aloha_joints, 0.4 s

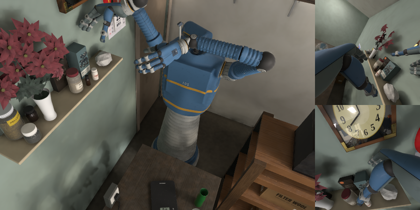R joints 170 31 49 86 88 111 -38, 591 -474 1908, 72 -23 -66, -31 -95 0, 154, tips 26 -17 196, 37 167 199, 7 168 200, -22 168 194. L joints 141 25 89 118 65 53 -29, 509 -204 1785, 22 -89 -41, -97 -17 -15, 143, tips 27 10 198, 37 -159 200, 7 -160 200, -22 -161 194. Torso joints 529. Camera 1495 299 2590, -63 -24 -74, -42 90 6
[2.461, 0.433, 1.550, 2.051, 1.135, 0.925, -0.503, 0.93, 0.027, 0.010, 0.198, 0.037, -0.159, 0.200, 0.007, -0.160, 0.200, -0.022, -0.161, 0.194, 2.974, 0.545, 0.855, 1.508, 1.537, 1.934, -0.661, 1.00, 0.026, -0.017, 0.196, 0.037, 0.167, 0.199, 0.007, 0.168, 0.200, -0.022, 0.168, 0.194, 0.529]

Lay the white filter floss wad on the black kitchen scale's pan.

[2.452, 0.221, 1.534, 1.856, 1.189, 0.839, -0.686, 0.94, 0.027, 0.010, 0.198, 0.037, -0.160, 0.200, 0.007, -0.160, 0.200, -0.022, -0.160, 0.194, 2.974, 0.544, 0.857, 1.507, 1.538, 1.934, -0.661, 1.00, 0.026, -0.017, 0.196, 0.037, 0.167, 0.199, 0.007, 0.168, 0.200, -0.022, 0.168, 0.194, 0.529]
